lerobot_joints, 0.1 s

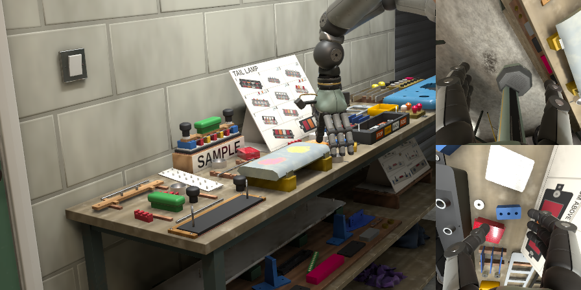R joints 106 55 -125 103 -66 4 143, 505 -352 76, 1 0 -100, 99 -13 1, 67, tips 0 -43 145, 23 42 146, 0 42 146, -23 42 146. L joints -26 128 7 125 -51 14 -99, 409 397 162, 0 0 -100, 50 -86 0, 126, tips 0 76 145, 23 -74 147, 0 -74 147, -23 -74 147. Torso joints 788. Base. Camera 201 2012 585, 30 -92 -25, -96 -29 -6
{"right_j1.pos": 106.3, "right_j2.pos": 54.9, "right_j3.pos": -125.4, "right_j4.pos": 102.7, "right_j5.pos": -66.2, "right_j6.pos": 3.9, "right_j7.pos": 143.5, "right_grip.pos": 53, "right_thumb_x.pos": 0.0, "right_thumb_y.pos": -43.1, "right_thumb_z.pos": 144.8, "right_index_x.pos": 23.0, "right_index_y.pos": 41.6, "right_index_z.pos": 146.4, "right_middle_x.pos": 0.0, "right_middle_y.pos": 41.6, "right_middle_z.pos": 146.4, "right_ring_x.pos": -23.0, "right_ring_y.pos": 41.6, "right_ring_z.pos": 146.4, "left_j1.pos": -26.1, "left_j2.pos": 128.0, "left_j3.pos": 6.7, "left_j4.pos": 124.6, "left_j5.pos": -51.2, "left_j6.pos": 14.4, "left_j7.pos": -98.7, "left_grip.pos": 100, "left_thumb_x.pos": 0.0, "left_thumb_y.pos": 75.7, "left_thumb_z.pos": 144.9, "left_index_x.pos": 23.0, "left_index_y.pos": -74.1, "left_index_z.pos": 146.5, "left_middle_x.pos": 0.0, "left_middle_y.pos": -74.1, "left_middle_z.pos": 146.5, "left_ring_x.pos": -23.0, "left_ring_y.pos": -74.1, "left_ring_z.pos": 146.5, "t1.pos": 787.9, "forward.pos": 0.0, "left.pos": 0.0, "turn_left.pos": 0.0}

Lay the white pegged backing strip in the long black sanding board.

{"right_j1.pos": 105.7, "right_j2.pos": 54.8, "right_j3.pos": -125.1, "right_j4.pos": 102.0, "right_j5.pos": -65.7, "right_j6.pos": 4.1, "right_j7.pos": 144.2, "right_grip.pos": 53, "right_thumb_x.pos": 0.0, "right_thumb_y.pos": -43.3, "right_thumb_z.pos": 144.7, "right_index_x.pos": 23.0, "right_index_y.pos": 41.9, "right_index_z.pos": 146.4, "right_middle_x.pos": 0.0, "right_middle_y.pos": 41.9, "right_middle_z.pos": 146.4, "right_ring_x.pos": -23.0, "right_ring_y.pos": 41.9, "right_ring_z.pos": 146.4, "left_j1.pos": -26.1, "left_j2.pos": 128.0, "left_j3.pos": 6.7, "left_j4.pos": 124.6, "left_j5.pos": -51.2, "left_j6.pos": 14.5, "left_j7.pos": -98.7, "left_grip.pos": 100, "left_thumb_x.pos": 0.0, "left_thumb_y.pos": 75.7, "left_thumb_z.pos": 144.9, "left_index_x.pos": 23.0, "left_index_y.pos": -74.1, "left_index_z.pos": 146.5, "left_middle_x.pos": 0.0, "left_middle_y.pos": -74.1, "left_middle_z.pos": 146.5, "left_ring_x.pos": -23.0, "left_ring_y.pos": -74.1, "left_ring_z.pos": 146.5, "t1.pos": 787.9, "forward.pos": 0.0, "left.pos": 0.0, "turn_left.pos": 0.0}
